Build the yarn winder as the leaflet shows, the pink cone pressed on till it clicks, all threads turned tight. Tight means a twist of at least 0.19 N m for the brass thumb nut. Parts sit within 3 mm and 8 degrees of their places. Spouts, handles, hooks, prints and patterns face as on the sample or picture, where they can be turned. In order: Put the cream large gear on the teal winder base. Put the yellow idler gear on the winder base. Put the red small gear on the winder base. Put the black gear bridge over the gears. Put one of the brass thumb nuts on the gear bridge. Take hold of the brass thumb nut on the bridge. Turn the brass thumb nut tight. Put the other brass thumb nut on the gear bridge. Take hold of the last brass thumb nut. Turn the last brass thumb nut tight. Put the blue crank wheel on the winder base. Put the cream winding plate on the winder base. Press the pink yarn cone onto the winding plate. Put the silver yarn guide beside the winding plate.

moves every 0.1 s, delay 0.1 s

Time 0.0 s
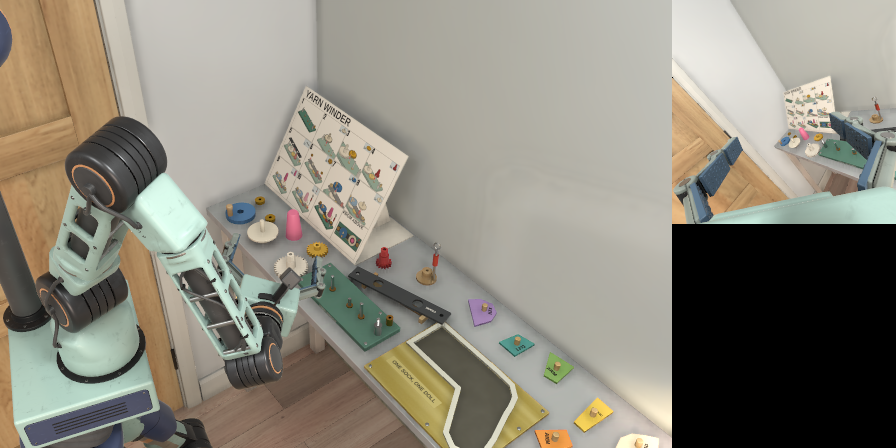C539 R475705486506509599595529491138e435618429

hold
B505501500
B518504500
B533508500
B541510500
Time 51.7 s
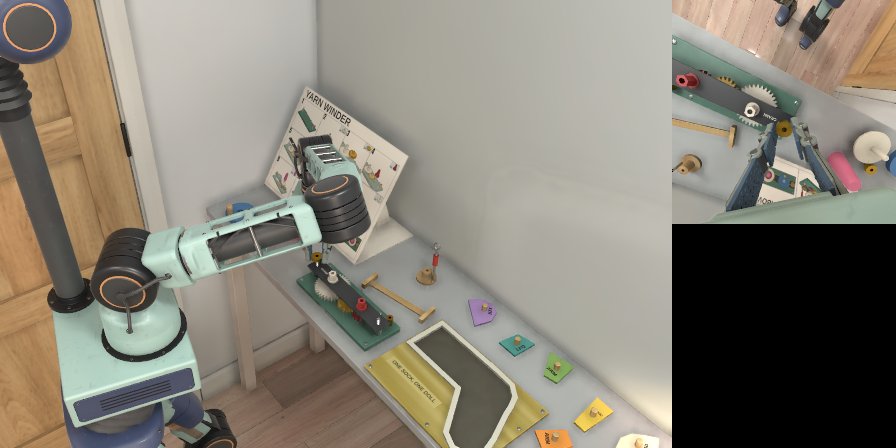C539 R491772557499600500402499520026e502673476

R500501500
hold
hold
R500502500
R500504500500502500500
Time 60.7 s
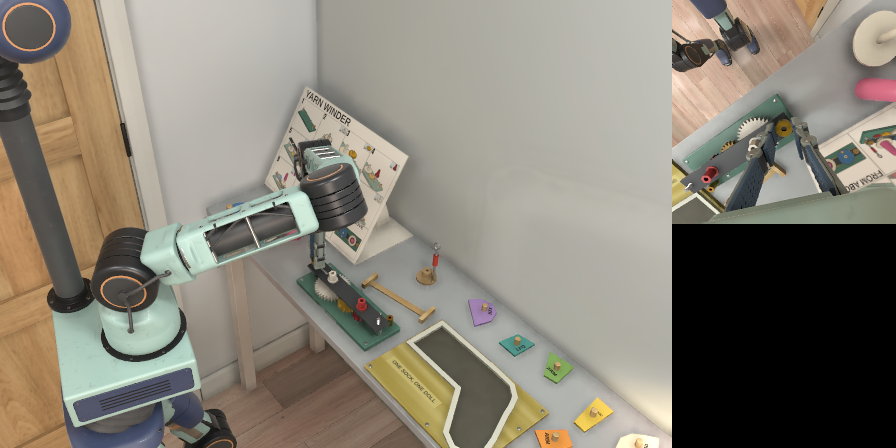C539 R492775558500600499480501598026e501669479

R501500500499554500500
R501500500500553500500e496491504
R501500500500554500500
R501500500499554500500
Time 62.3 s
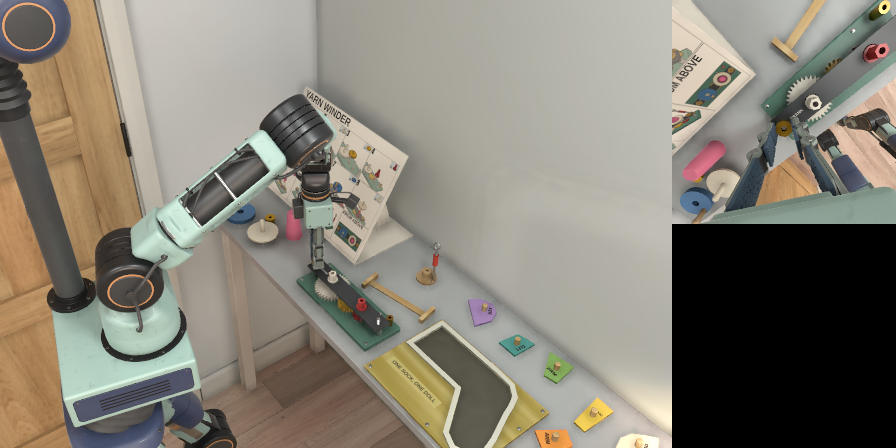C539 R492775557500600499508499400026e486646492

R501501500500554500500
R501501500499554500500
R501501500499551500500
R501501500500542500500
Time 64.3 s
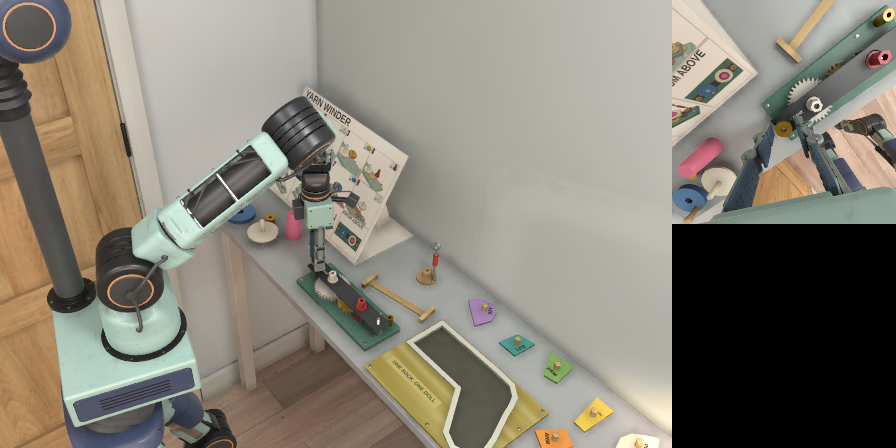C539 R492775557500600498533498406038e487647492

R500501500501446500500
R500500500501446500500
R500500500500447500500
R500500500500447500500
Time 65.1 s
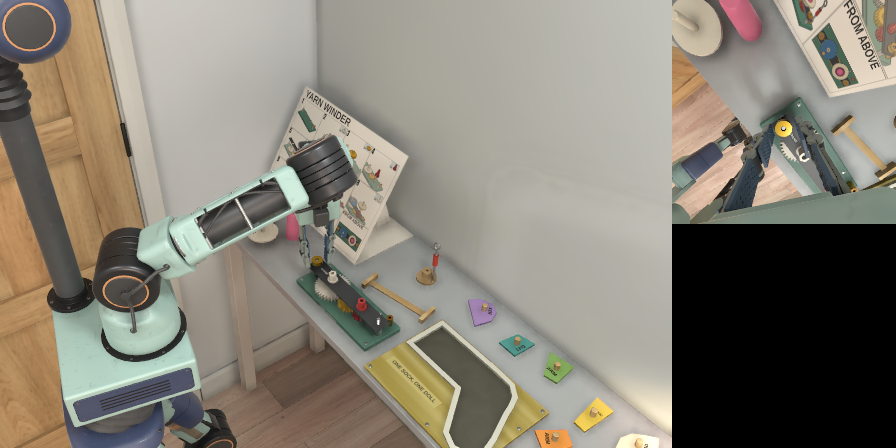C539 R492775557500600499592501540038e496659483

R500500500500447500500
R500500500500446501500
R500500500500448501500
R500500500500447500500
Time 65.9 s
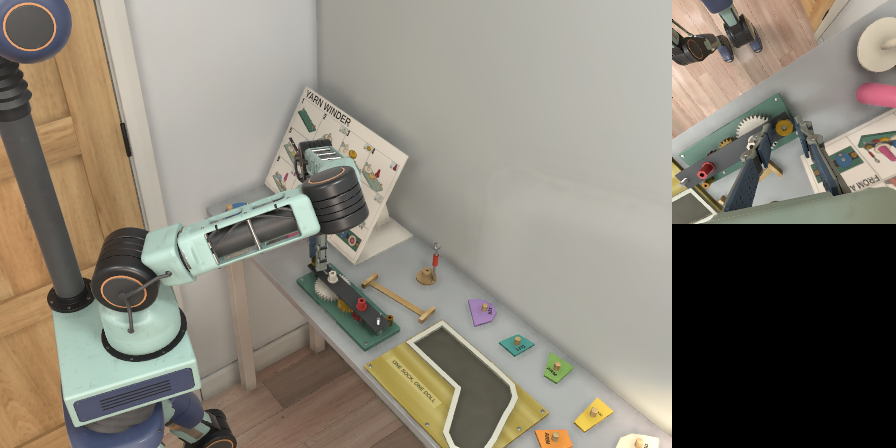C539 R492775558500600499454501589038e501670478

R500501500500447500500
R501501500500449500500e504512496
R500500500500459500500
R500500500500471500500
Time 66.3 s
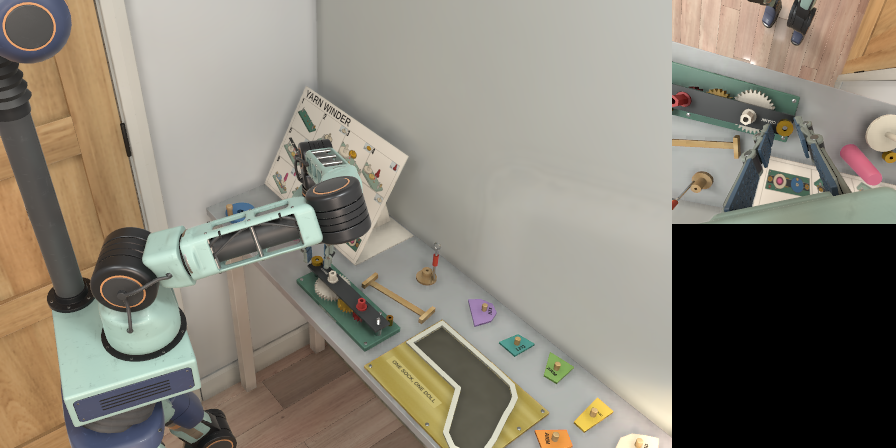C539 R492775558500600499405500531038e503674477

R499500500500484500500
hold
R500500500
R500500500500500500480
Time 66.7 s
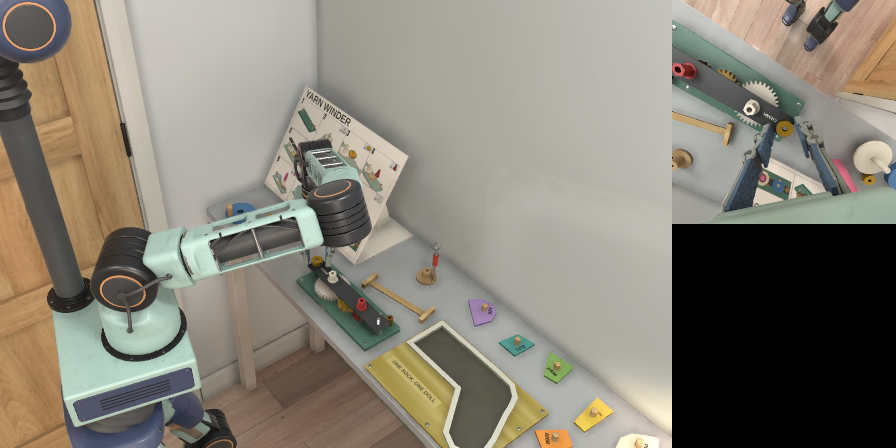C539 R492775558500600499401500511038e503675476

hold
hold
hold
hold
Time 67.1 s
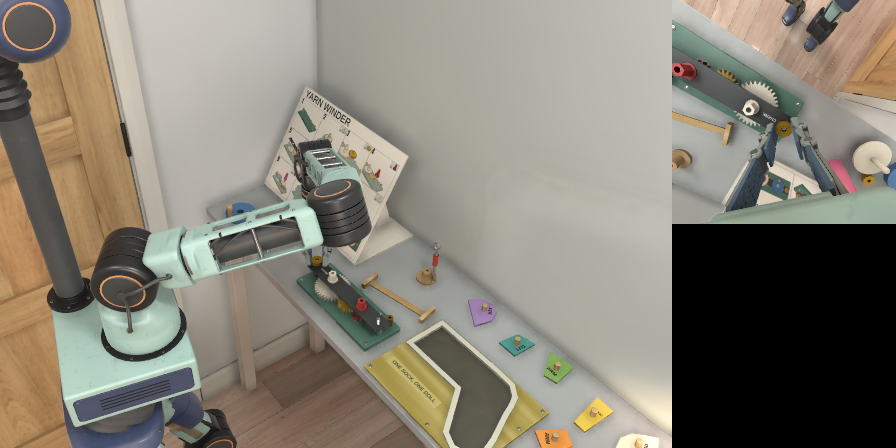C539 R491775558500600499401500511025e503675477

hold
hold
hold
R501500500500511500500
R501500500500524500500
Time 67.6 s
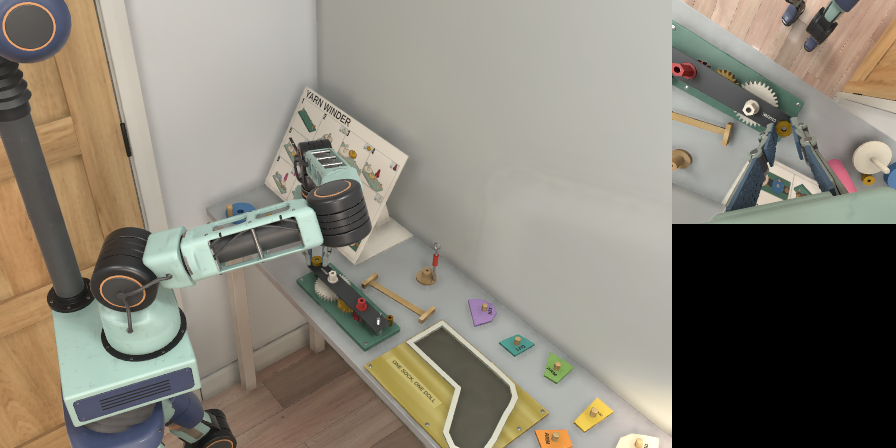C539 R491775558500600499401500513025e503675476

R501500500500537500504
R501500500500548500500e498494502
R501500500500551500500
R501500500500553500500
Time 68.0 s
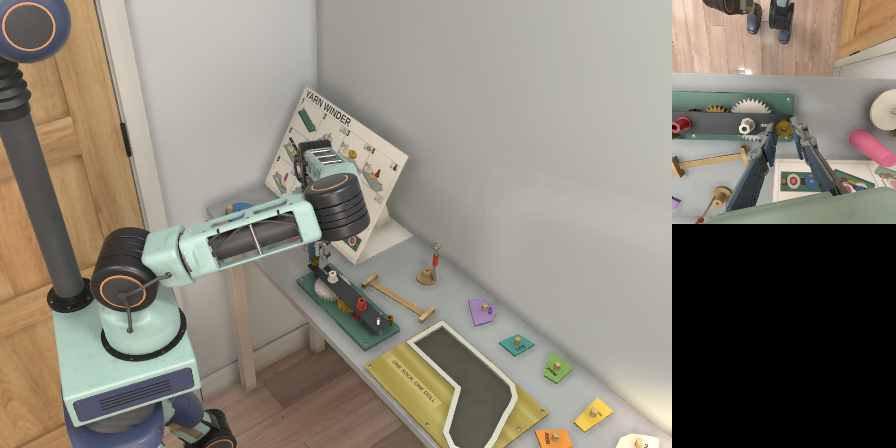C539 R491775558499600499425500567025e502673477

R501500500500554500500e496489503
R501500500500554500500
R501500500500553500500e496490504
R501500500500553500500
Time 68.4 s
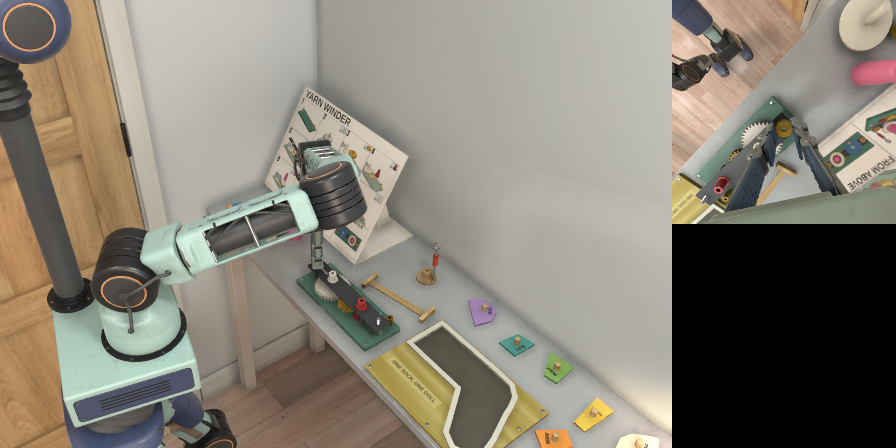C539 R491775558500600499496501600025e501668479

R501500500499554500500
R501500500499554500500e495489505
R501500499500553500500
R501500499500553500500
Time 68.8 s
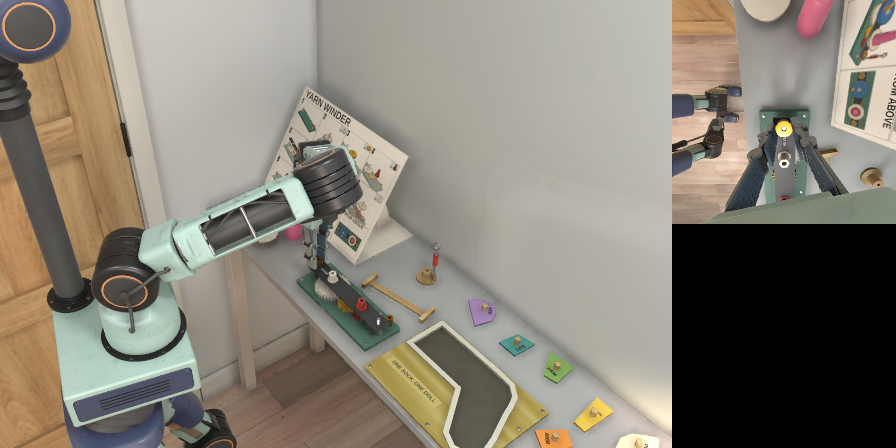C539 R492775557500600499570501572025e499664481

R501500499499553500500
R501500499499553500500
R501500499500553500500e493489507
R501500499500553500500
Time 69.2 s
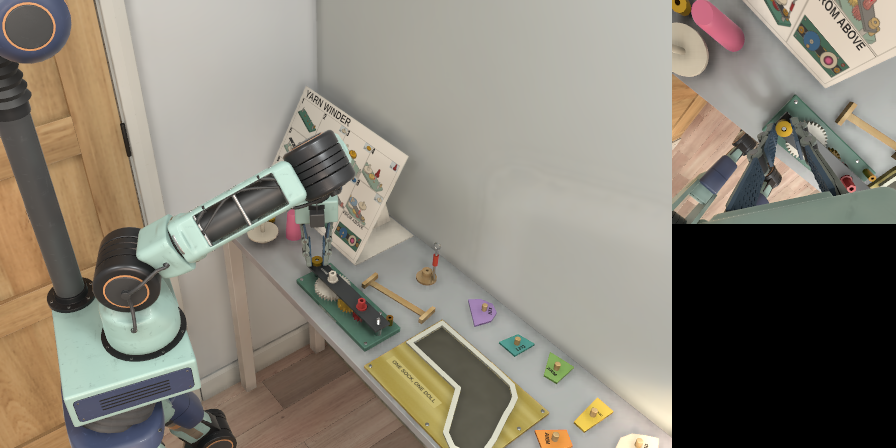C539 R492775557500600499600500499025e495657484

R501500499500553501500
R501500499500553501500
R500501499500553500500
R500501499499552500500
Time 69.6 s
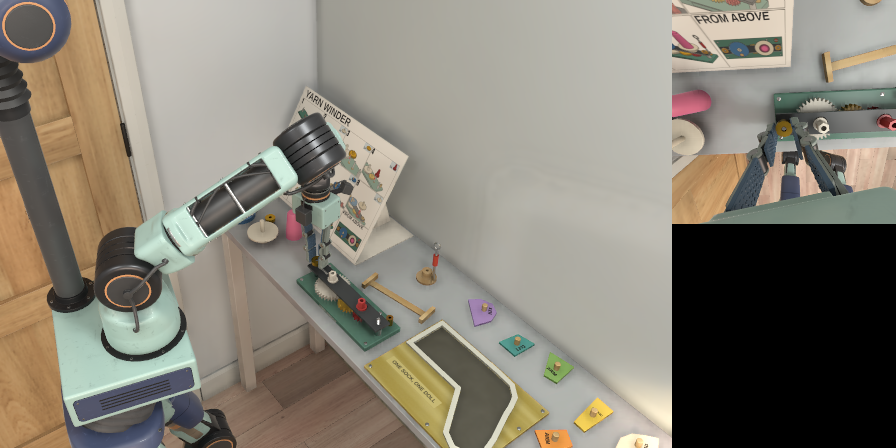C539 R492775557500600499569499427025e491652488

R500501499499553500500
R500501499500552500500
R500501499500541500500
R500501499500529500513
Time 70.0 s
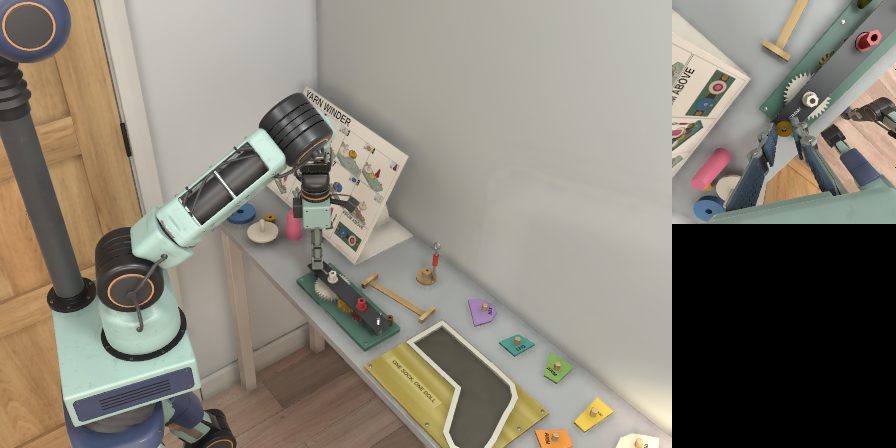C539 R492775557500600499499499400025e486646493

R500501500500515500500
R500500500500505500500
hold
R500500500
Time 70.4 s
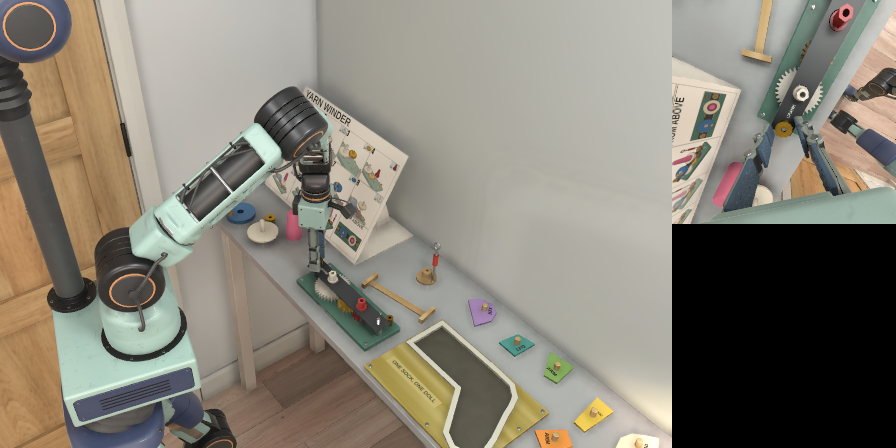C539 R492775557500600499479499402038e484644494

hold
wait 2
R500500500500489500500e506506495
R500500500500477500500
R501500500500464501500
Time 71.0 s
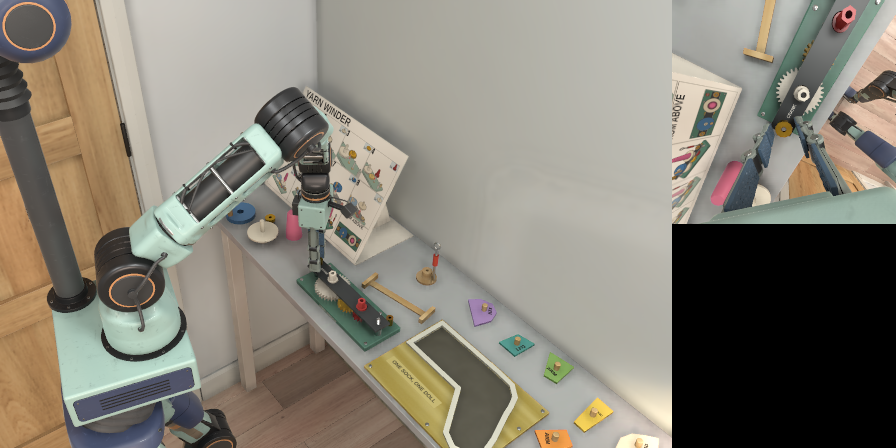C539 R492775557500600499486499401038e485645494

R500500500500454501500
R500500500500450500500
R500500500500449500500
R499500500500448500500
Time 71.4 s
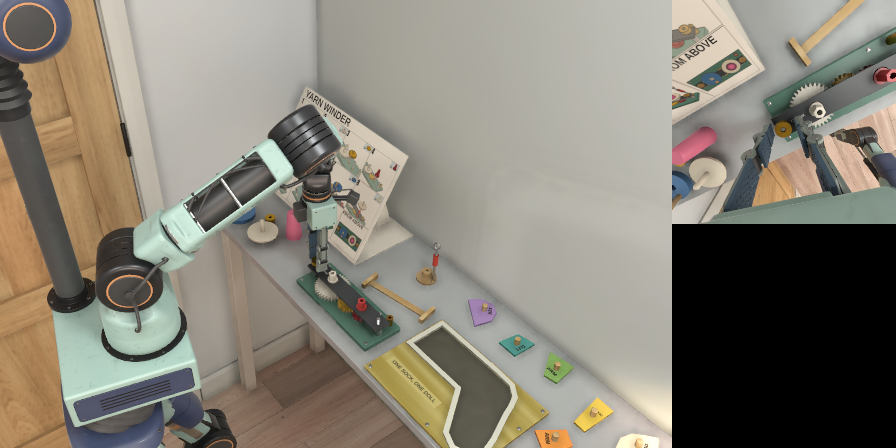C539 R492775557499600499548499412038e490650489

R500500500501448500500
R500500500500447500500
R501500500500449500500
R500500501500448500500
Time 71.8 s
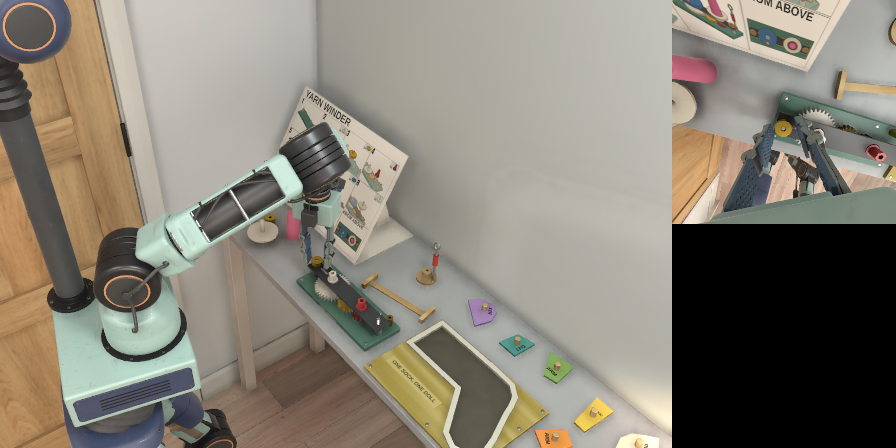C539 R492775557500600498596500473038e494656485

R500500500500448500500
R500500500500448500500e509515491
R500500500500449500500
R500500499500449501500
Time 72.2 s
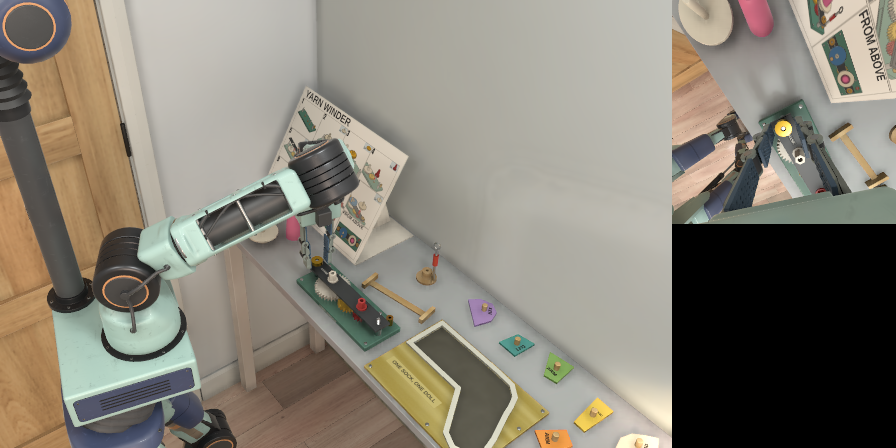C539 R492775557500600498586501550038e498661482

R500500500500448501500
R500500500500448500500
R500500500500448500500
R500500500500448500500
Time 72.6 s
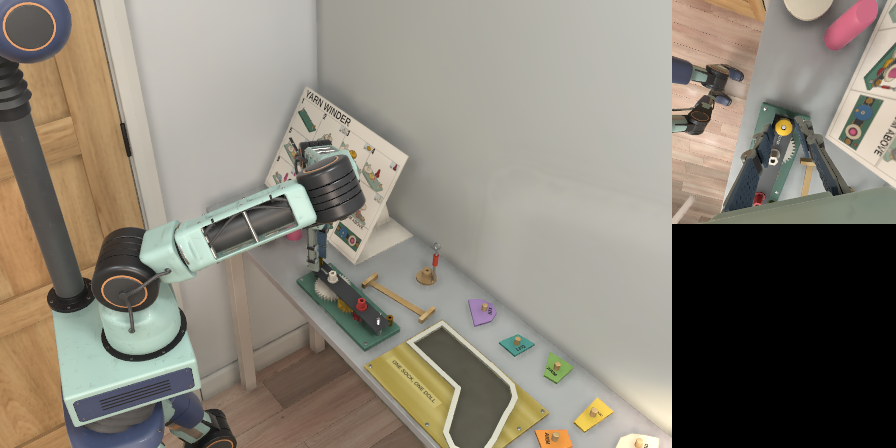C539 R492775557500600498525502597038e500666480

R501501500500448500500e505513494
R500500500500448500500
R500500500500448500500
R499500500500449500500
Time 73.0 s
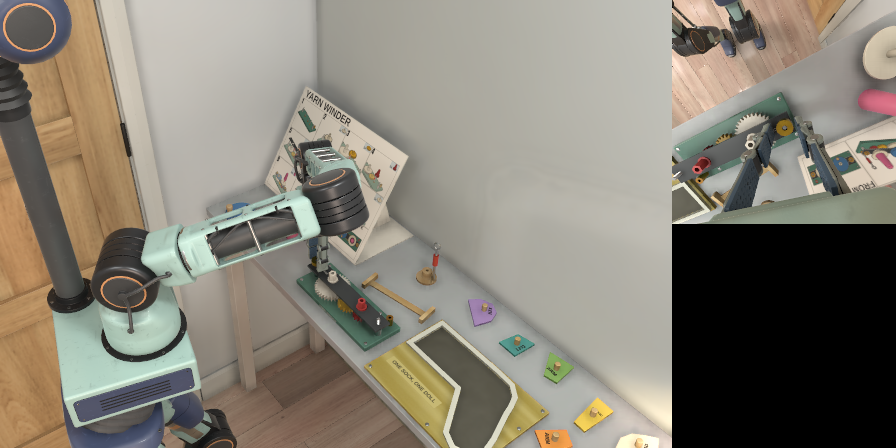C539 R492775557500600499448501585038e502671478

R500500500500450500500e503509497
R500500500500459500500
R500500500500471500500
R500500500500485500500
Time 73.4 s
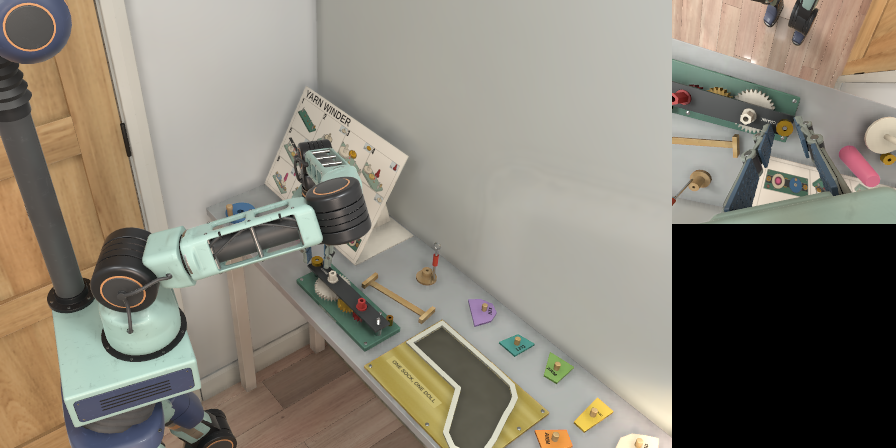C539 R492775558500600499405500530038e503675477

hold
hold
R500500500500501500480
hold
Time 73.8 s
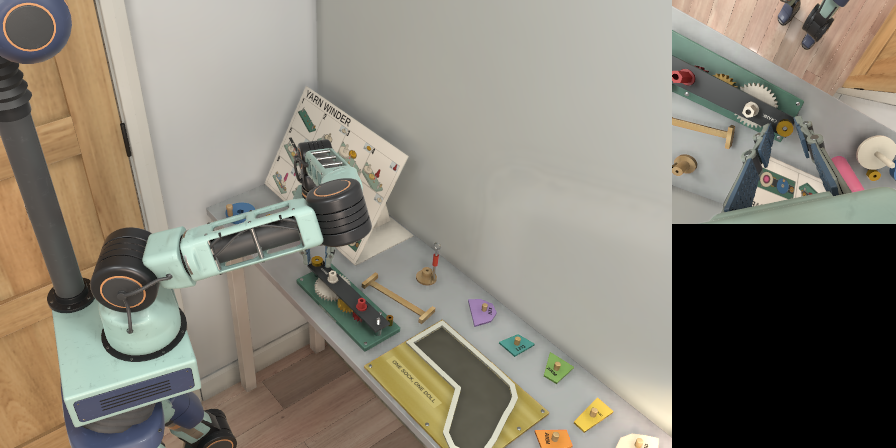C539 R492775558500600499402500517038e503675476

hold
hold
hold
hold
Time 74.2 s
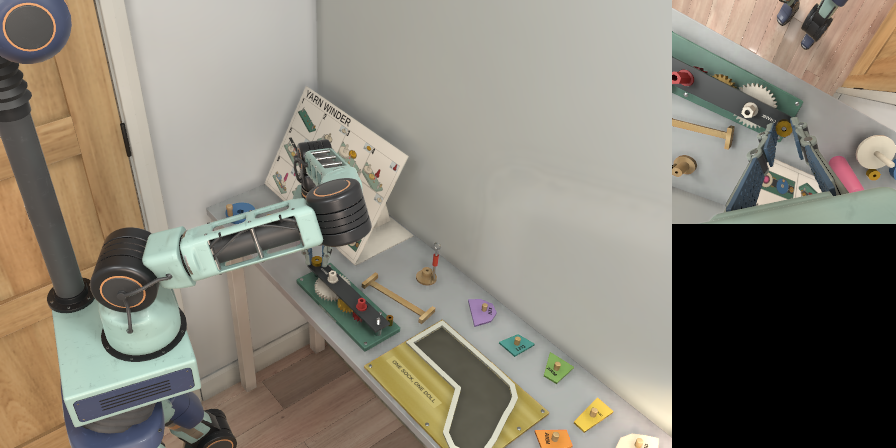C539 R491775558500600499402500518025e503675476

hold
hold
R502500500500511500500
R502500500500523500500e500500501
R502500500500536500500
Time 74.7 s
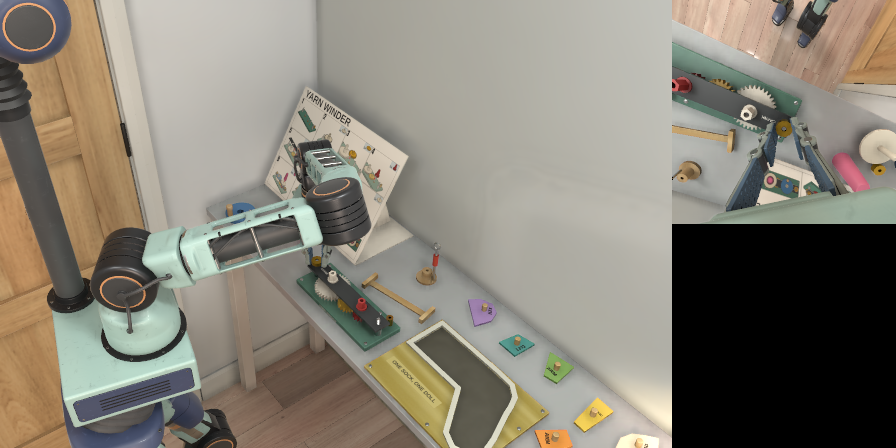C539 R491775558500600499404500529025e503675477

R502500500500548500500
R502500500499553500500
R502500500499554500500e497492504
R502500500500554500500
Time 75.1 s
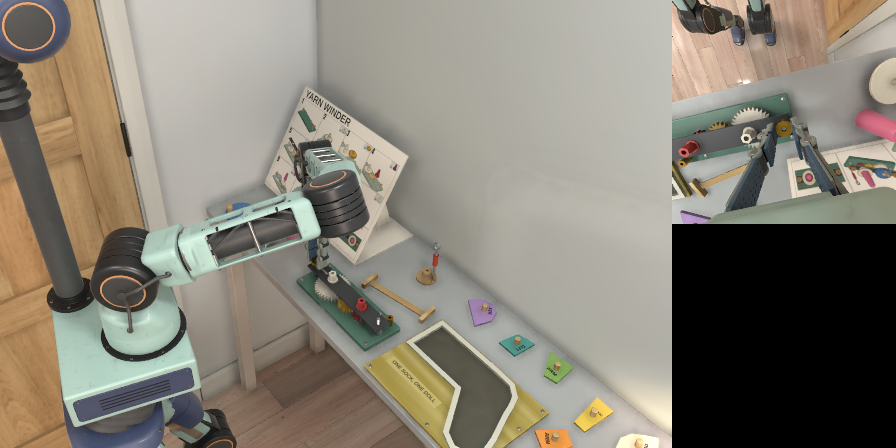C539 R491775558499600499446501584025e502672478

R502500500500553500500
R502500500499554500500
R502500500499554500500e496490505
R502500500499553499500
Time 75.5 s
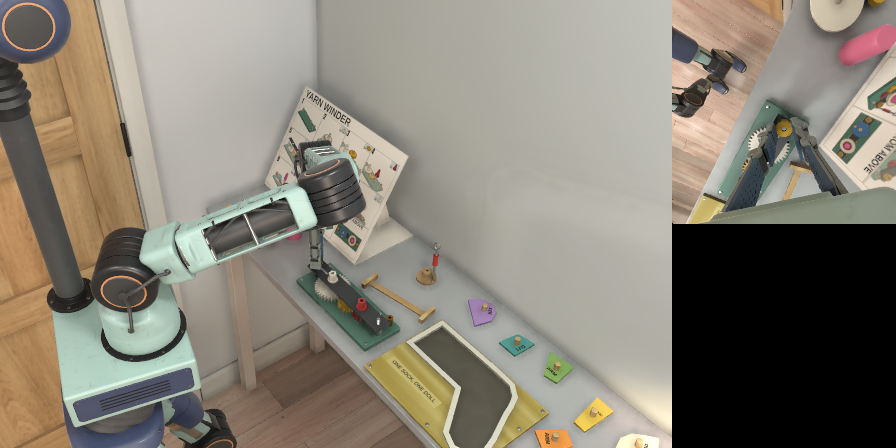C539 R491775558499600499524501597025e500667479

R502500499499553500500
R502500499499553500500e494489506
R502500499499553500500
R502500499499554500500
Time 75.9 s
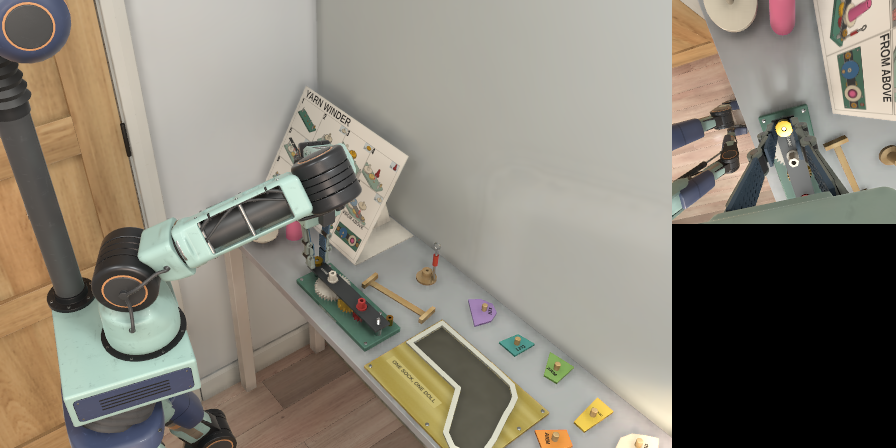C539 R492775557500600499586501550025e498662481

R501500499499553500500
R501500499499555500500e493489508
R501500499499554500500
R501501499499553500500
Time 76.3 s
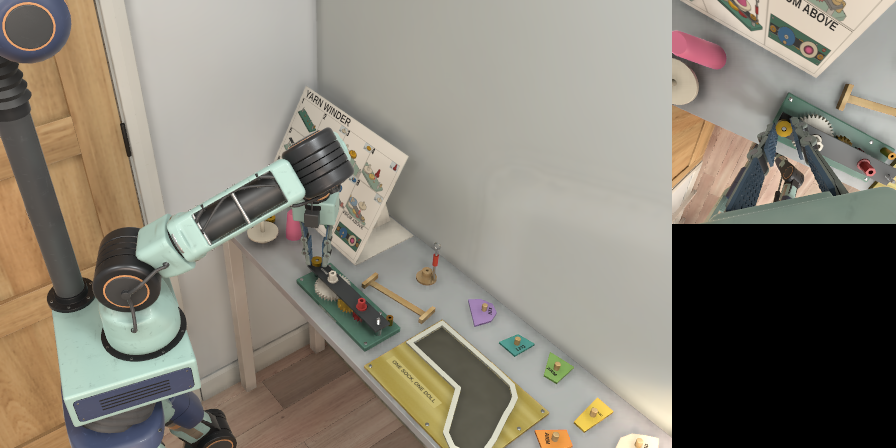C539 R492775557500600499596500473025e495656484

R501501499499554500500
R501501499499553501500
R501501499499553500500
R501501499500553500500
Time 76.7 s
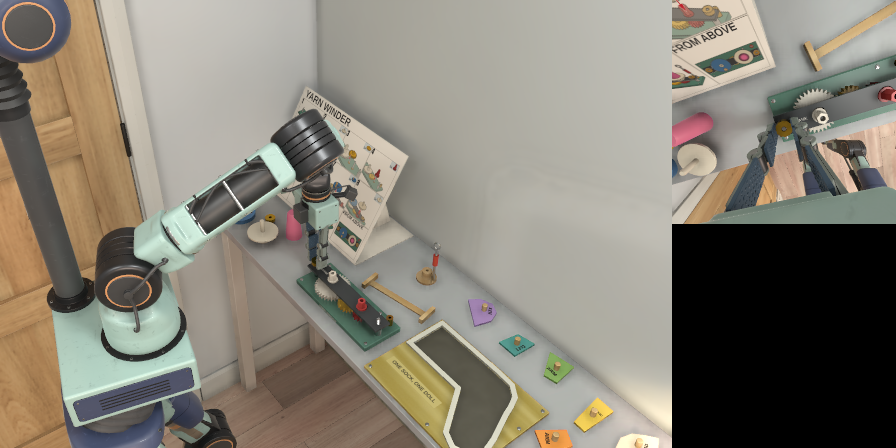C539 R492775557499600499547499412025e491651489

R501501499499552500500
R501501499499542500500
R501501500499530500513
R501501500499516500500
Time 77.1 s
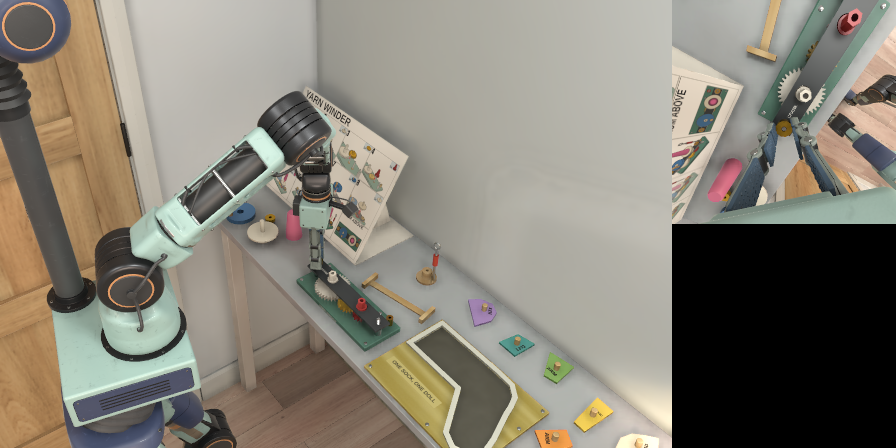C539 R492775557500600499481499402025e485646493

hold
hold
hold
hold
R500500500500490500500
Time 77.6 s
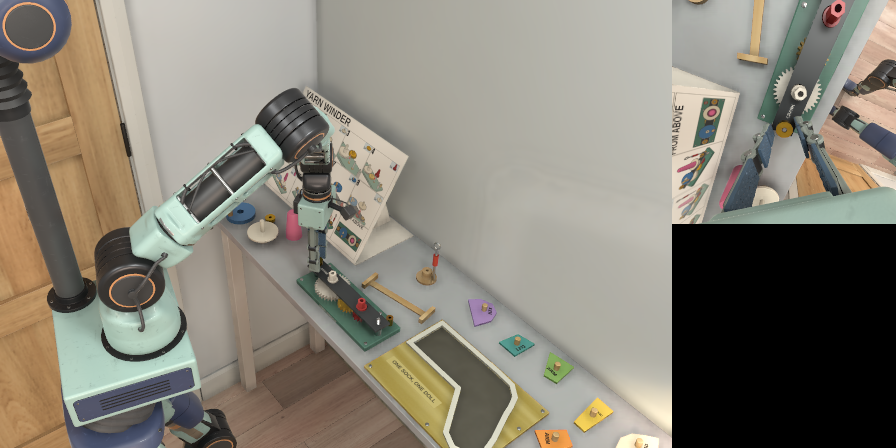C539 R493775557499600498472498404038e485645494

R500500500500477500500
R500500499500463500500e511510490
R500500500500453500500
R500500500501449500500
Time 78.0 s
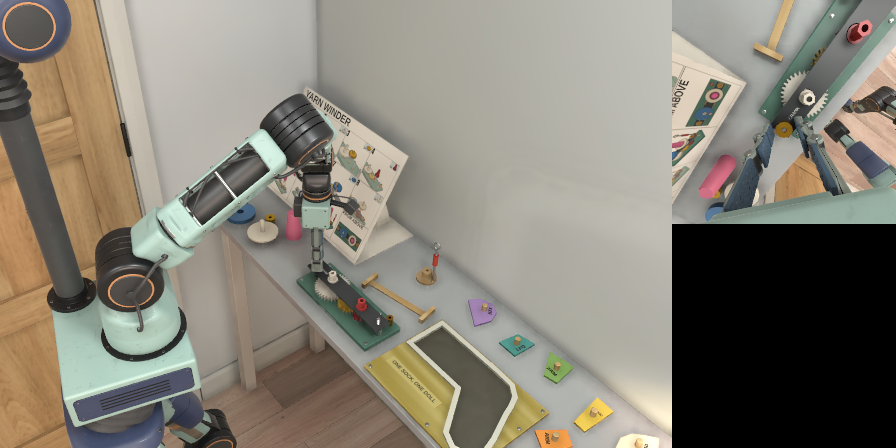C539 R492775557500600498505498400038e487647492

R500500500501448500500
R500500500500447500500
R500500500500447500500
R500500500500448500500
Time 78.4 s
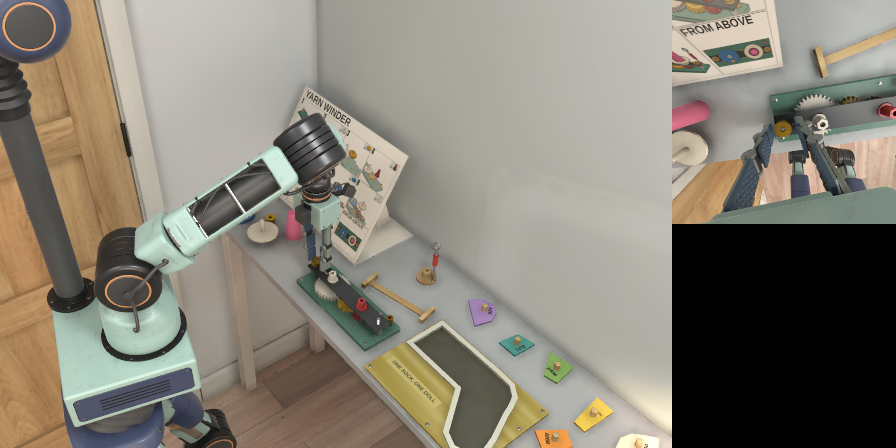C539 R492775557500600499575499433038e492653487

R500500500500448500500
R500500500500448500500e510516491
R500500500500448500500
R500500500500448500500
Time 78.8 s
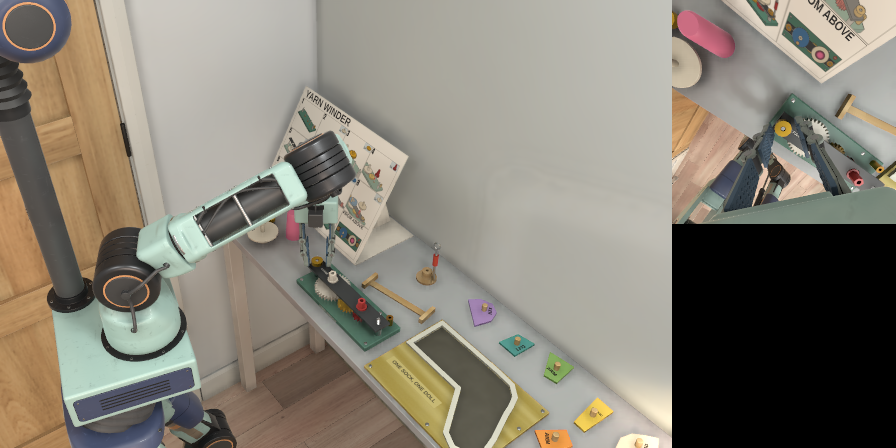C539 R492775557500600499600500508038e496659483

R500500500500447500500
R500500500500447501500
R500500500500448500500
R500500500500448500500e506513494
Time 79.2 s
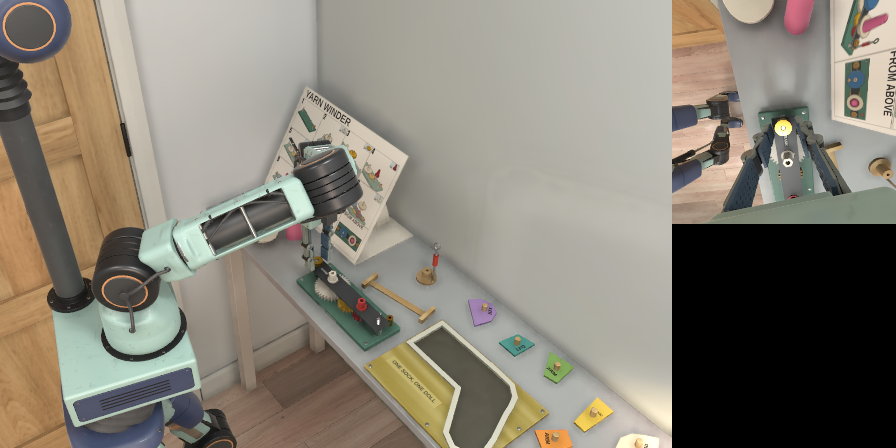C539 R492775557500600499563501577038e499664481

R500500499500447500500
R500501500500448500500
R500501500500449500500
R500500501500459500500
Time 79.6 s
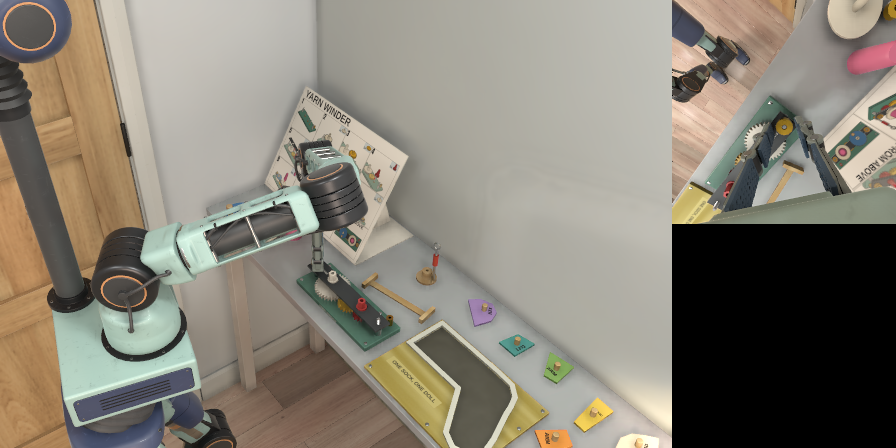C539 R492775557500600499489501599038e501669478

R500500500500471500500e503509497
R500500500500484500500
hold
hold
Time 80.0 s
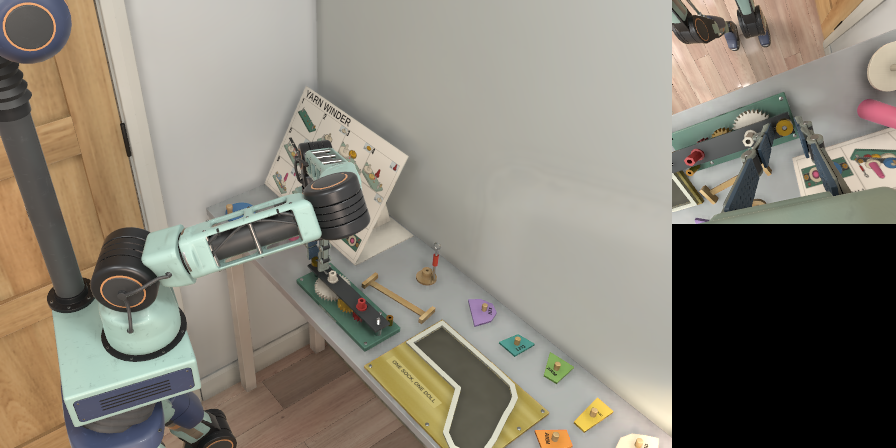C539 R492775558500600499446501584038e502672477

R500500500500501500480
hold
hold
hold
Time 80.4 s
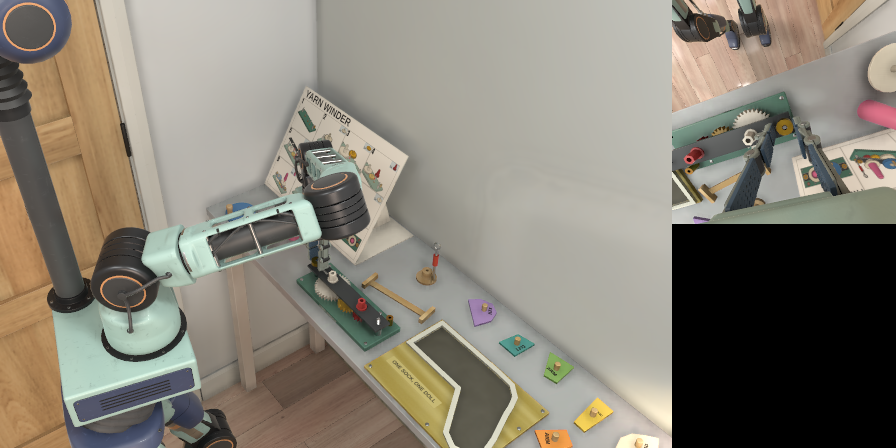C539 R492775558500600499446500584027e502672477

hold
hold
hold
hold
R500500499499511500500
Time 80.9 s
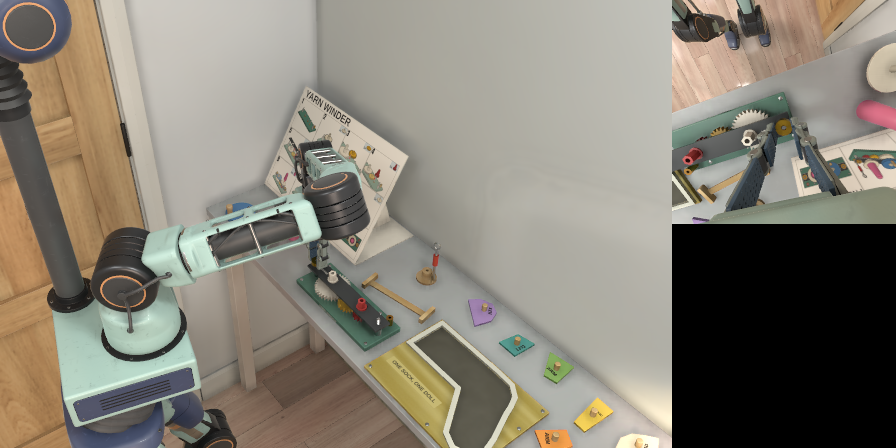C539 R492775558500600499446500584025e502672477

R500500499499524500500
R500500499499538500500
R500500499499548500500
R500500499499553500500e496490504
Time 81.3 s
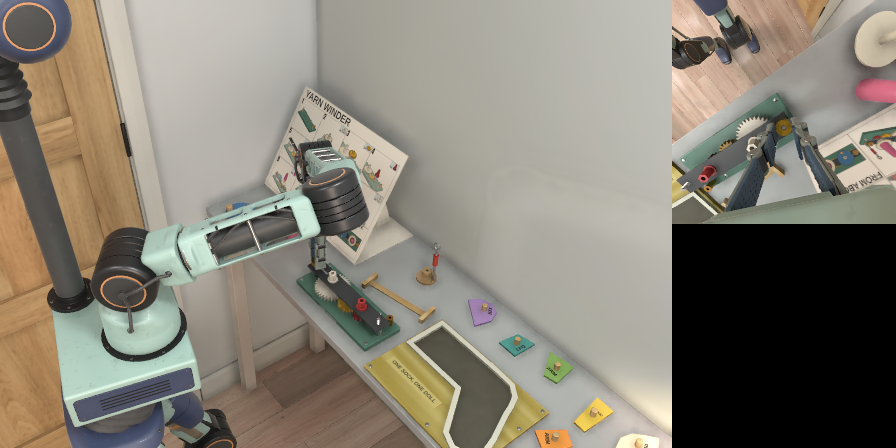C539 R492775558500600499477501597025e501670478

R500500499499554500500
R500500500499553500500
R500500500499553501500
R500500501499553501500e495490506
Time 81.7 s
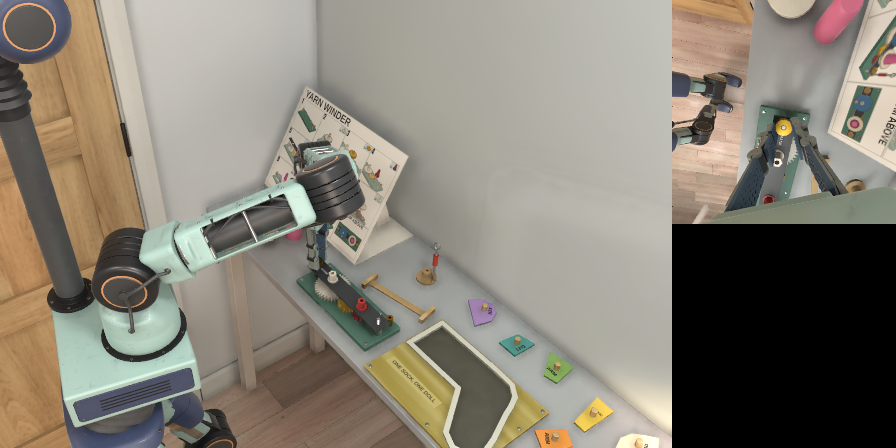C539 R492775557500600499555501584025e499665480

R501500501499554500500
R501500501500554500500
R501500501500554500500e494490506
R501500501500554500500
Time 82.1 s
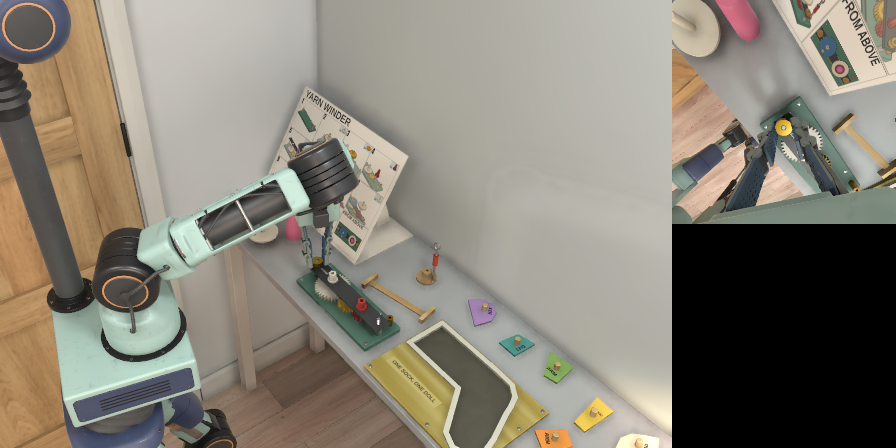C539 R492775557500600499598500518025e496659483

R502500501500553500500
R502500501500553500500
R502500501500553500500
R502500501500553500500
